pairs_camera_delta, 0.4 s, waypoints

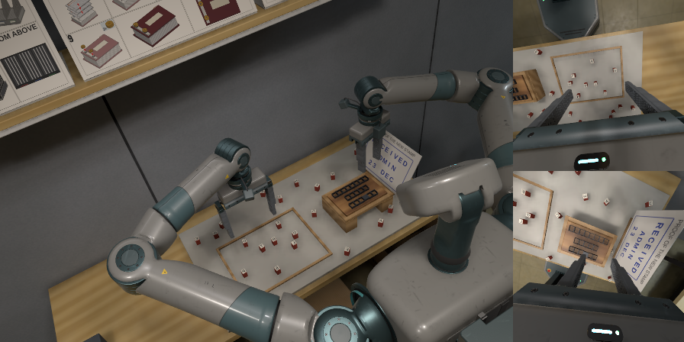R 353 -30 1317, 17 70 69, 74 -55 38, 61. L -14 143 1206, 17 70 69, -86 45 -24, 128. Base. Camera 1968, -17 -71 -69

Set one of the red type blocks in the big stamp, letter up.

R: position x=+63 y=+25 z=+60 rotation rx=-8.4 ry=-35.4 rz=-34.2 grip=-42 | L: position x=+1 y=+0 z=+0 | base forward=+0 left=+0 turn_left=+0.0
